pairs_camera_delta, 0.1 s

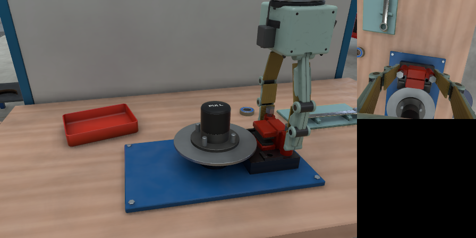R 210 15 619, 2 90 44, 17 43 -88, 108. Camera 372, -3 -90 -44

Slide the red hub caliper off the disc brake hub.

position x=+1 y=+0 z=+0 rotation rx=+0.0 ry=+0.0 rz=-0.1 grip=-6
